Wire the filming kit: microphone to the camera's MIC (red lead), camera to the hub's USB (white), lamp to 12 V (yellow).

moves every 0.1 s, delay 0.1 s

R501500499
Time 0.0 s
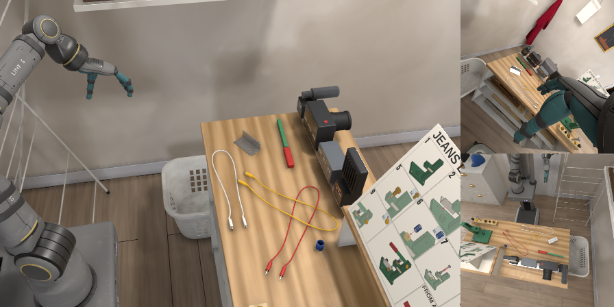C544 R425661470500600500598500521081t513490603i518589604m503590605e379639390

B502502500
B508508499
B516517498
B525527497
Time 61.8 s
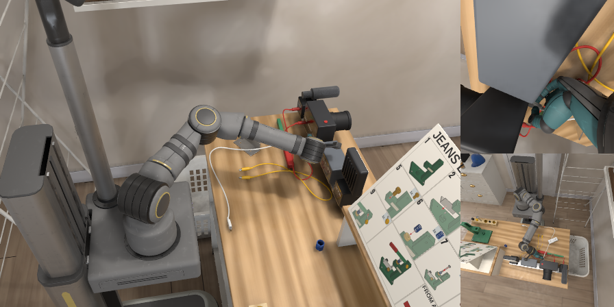C544 R564739512517509598482598494001t512528590i515547593m506538553e483690473

Rt501492500i499511499m500499505
Rt502495500i499508499m500500505
Rt502499500m500500505
R500499497500500498500i500500499m499500505
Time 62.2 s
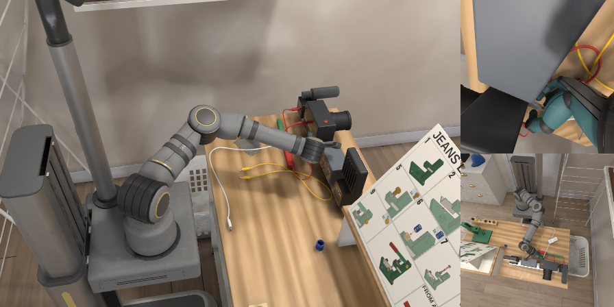C544 R564739512517509598482598494013t513521590i514557592m506537557e482690473

R498497489498500491500
R493494481497499483500m500500503e479497511
R483485474497499485500e473491512
R474475473499499491500e471485510
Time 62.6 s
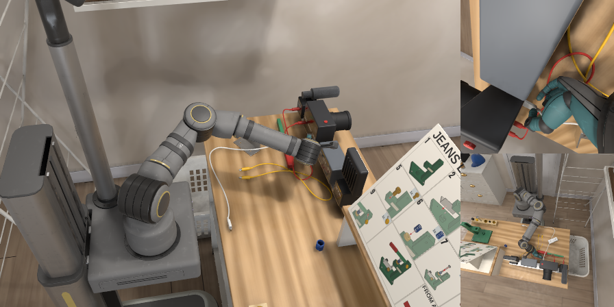C544 R563738508517509598494599492011t514522590i514556592m505537562e479689474

R469469475e471479507
R470470480e474479504
R479479487e482486502
R490489494
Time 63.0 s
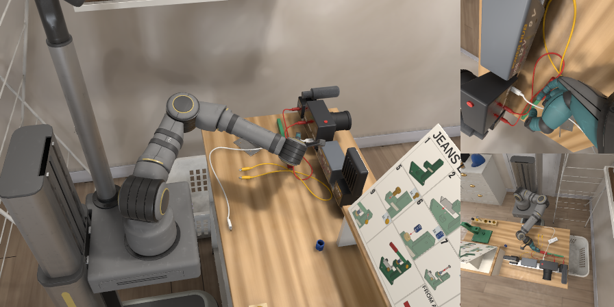C544 R552729500518509598499600491011t514522590i514556592m505537562e469683477

hold
hold
hold
R494498493495505501500
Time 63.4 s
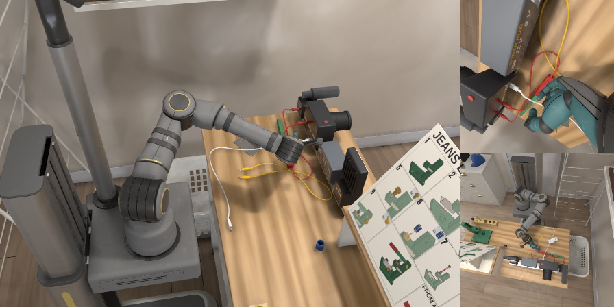C544 R551727499517509598499600491011t514522590i514556592m505537562e467681477

R486497487490511502500
R477496480485518503500
R472496476482522504500e447501507
R470496473480525505500e445507505
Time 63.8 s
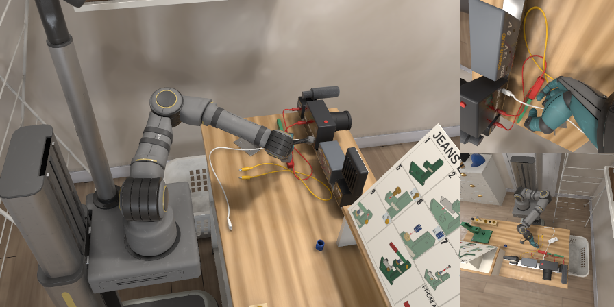C544 R546727494531521593495598479011t514523590i514556592m505537562e459680479

R469495473479525506500e446513503
R469495473479525506500e451516500
R469496473478525507500e459518498
R470497473478525507500e466519497
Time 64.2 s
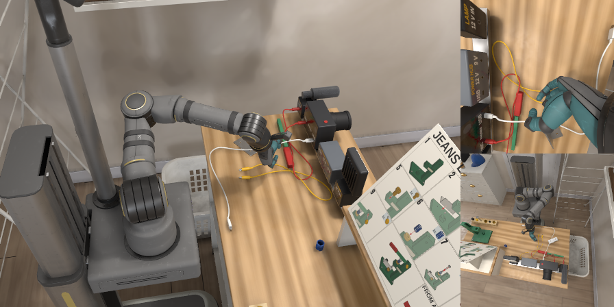C544 R536726484554545571479589459011t514523590i514556591m505537562e439683480

R471498473478525508500e475522498
R471498473479525509500e482520498
R471498473479525510500e489518499
R471498473479524512500e495517501
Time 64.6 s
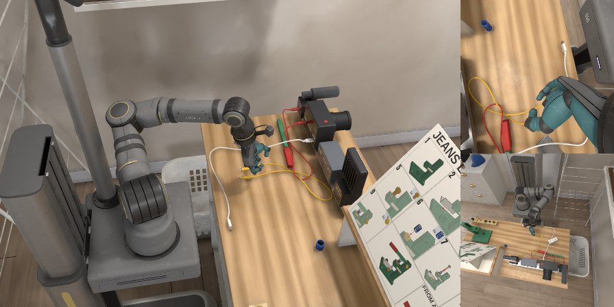C544 R525726473565566538457573448011t514523590i514556591m505537562e429690479

R472498473479524512500e501515502
R472500472479524514500
R473503473479523515500
R474505473480523516500
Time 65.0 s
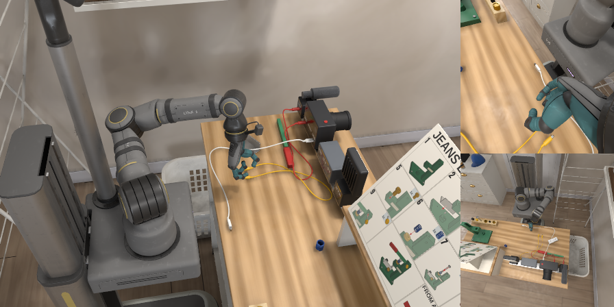C544 R515726463560580501432552448011t514522590i514556591m505537562e427695479

R475508474480523517500e512501504
R476513474481522518500e515497504
R478516476482521518500
R481519479485518517500
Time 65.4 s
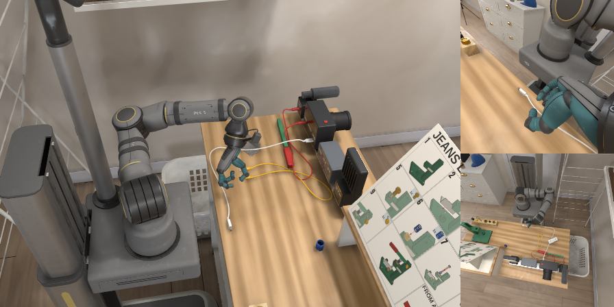C544 R505730452539586467412525460011t514522590i514556591m505537562e431696480

R485519483488515515500
R489517487491512512500e514503503
R492513490494509509500e512494502
R496508493497505506500e507491501
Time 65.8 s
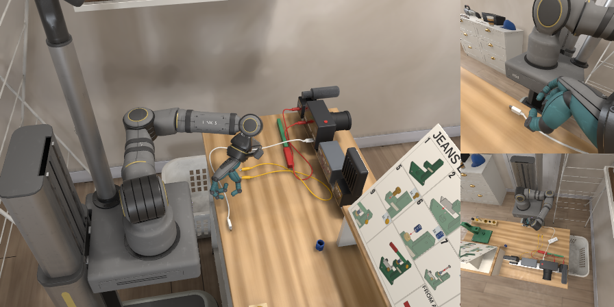C544 R499736446516584449403504475011t514522590i514556591m505537562e438699482

R498503496499502503500e505493500
hold
hold
hold
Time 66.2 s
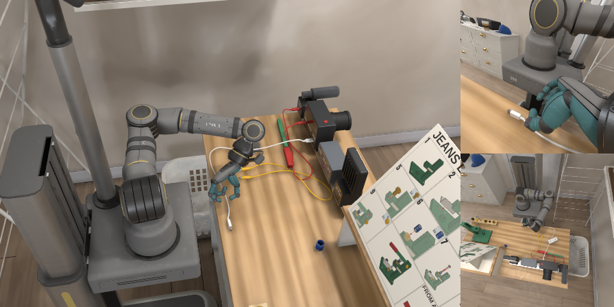C544 R498737445512584447402500478011t514522590i514556591m505537562e440696482

R503514490500499499500
R506529481500498499500
R506537478
R505535482
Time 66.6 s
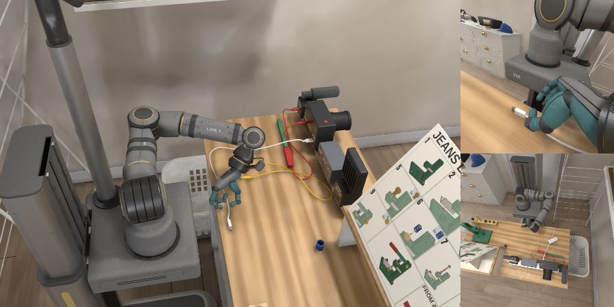C544 R499743441513584447403500477011t514522590i514556591m505537562e440698482

R503527488
R503520492
R502511496
hold
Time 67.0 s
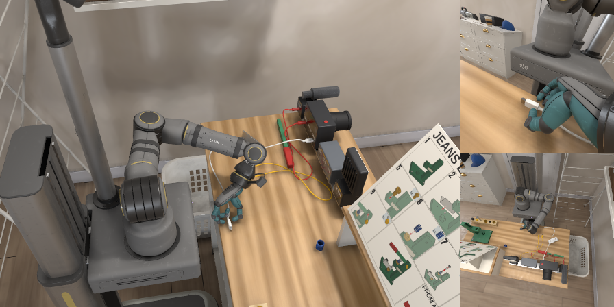C544 R500753437513584447403500476011t514522590i514556591m505537562e443702482

hold
hold
Rt501505500i501495500
hold
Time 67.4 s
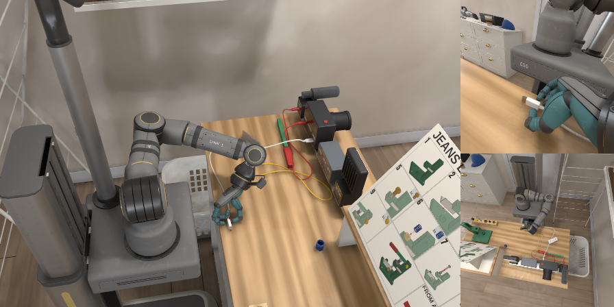C544 R500754437513584447403500476011t514523590i515556591m505537562e443703482

Ri500495500
Rt500502500i500495500
Ri500495500
Rt500501500i501495500
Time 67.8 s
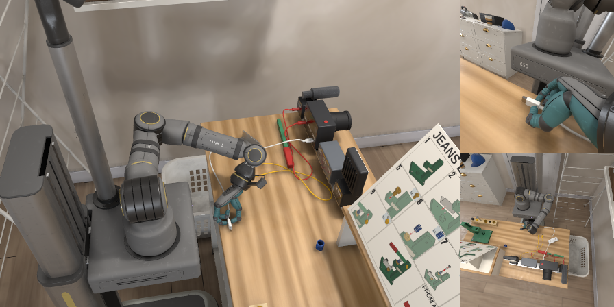C544 R500754437513584447403500476003t515528590i515549592m506537562e443703482

Rt500502500i501495500
Rt500504500
Rt501508496i502493495m500500499
Rt502516490i503485488m500500497
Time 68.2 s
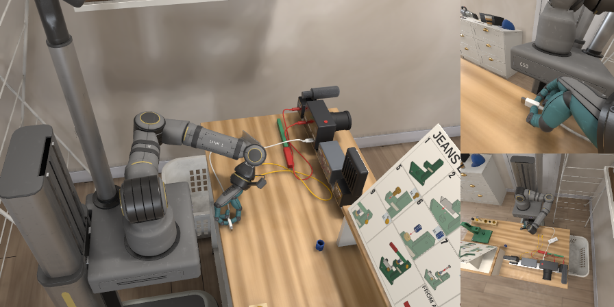C544 R500754437513584447403500476000t515529591i516546592m506537562e443703482

Rt503522484i504480482
Rm500500497
Rt504523484i505478481m500500497
hold
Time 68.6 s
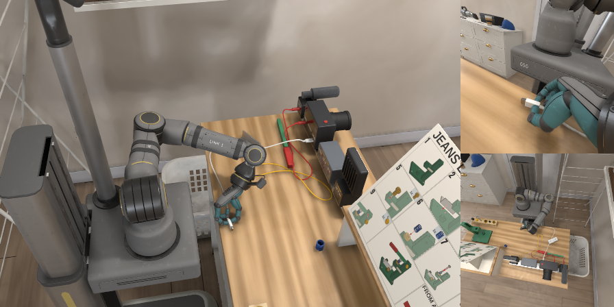C544 R500754437513584447403500476000t514530590i516546592m506537559e443703482

Rm500500497
hold
hold
Rm500500498e499511499
Re496521498
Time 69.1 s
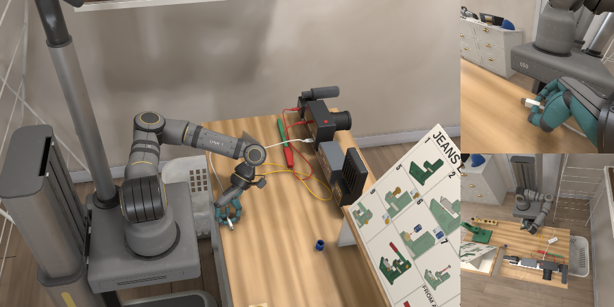C544 R500753437513584447403500476000t514530591i516546593m506537555e443703482

Re496532496
Rm500501498e497535494
R501497499500499500500e498533493
R501483504501496497500e490505498
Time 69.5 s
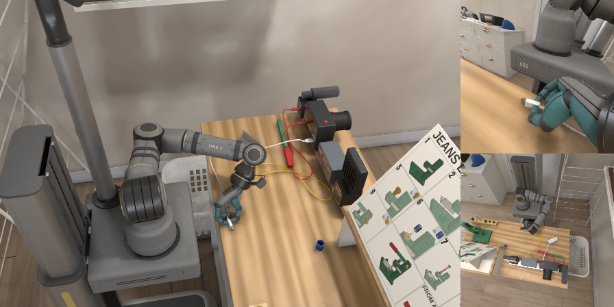C544 R500753437513584447403500476000t514530591i516546593m506538553e442712481

R502467509503492493500e483490500
R504455514505487487500e473484499
R507453514507482482500
R510455515509479479500
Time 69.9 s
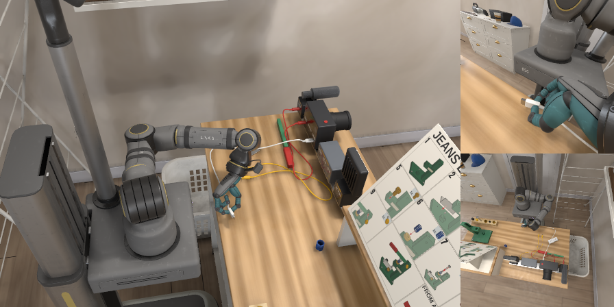C544 R501742441528584453407512466000t514530591i516546593m506538552e436712480

R511460514510478479500
R514466515511478480500
R512476513510482485500
R508487508506490491500
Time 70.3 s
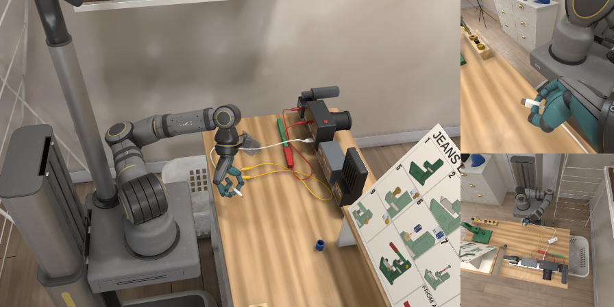C544 R506728447558577475425539446000t514530591i516546593m506538552e425708478

hold
hold
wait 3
R501500499
hold
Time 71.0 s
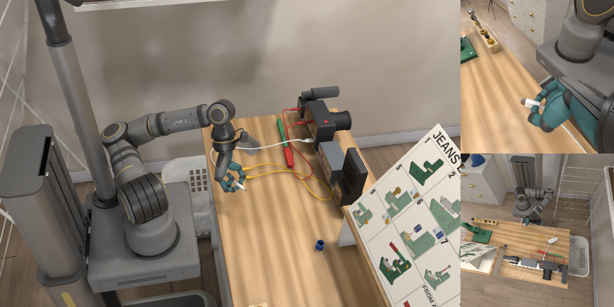C544 R507726449564575481430545444000t514530591i516546593m506538552e422708476

hold
R506497505503495497500e500509499
R512494511507490493500e503516499
R518491519511484488500e504522497
R522490524514481486500e501517497
R525491527517479486500e501511498
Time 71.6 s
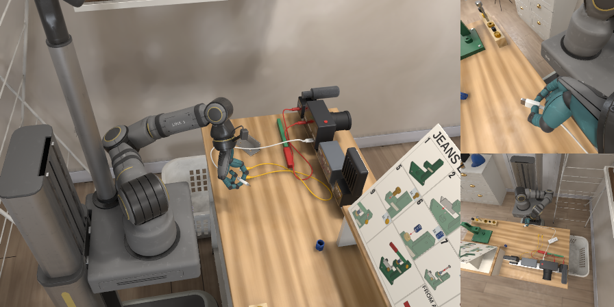C544 R511724453570571493440553441000t514530591i516546593m506538552e423712476

R527494528519478486500e501505499
R528497528520478487500e499495500
R529499529520478488500e497483502
R529501529521478490500t506523484e499474505
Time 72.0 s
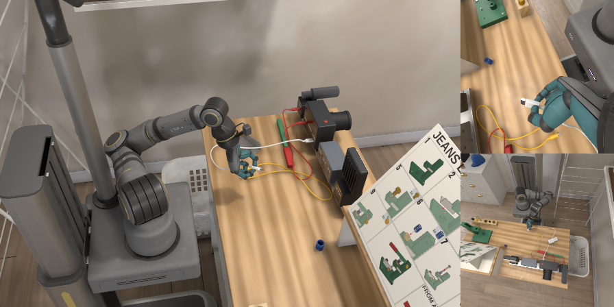C544 R520722464578556526466574442000t514530591i516546593m506538552e423715476

R528504529522478492500e506473507
R528507527523478493500
R528511526523478494500
R527517525523478496500
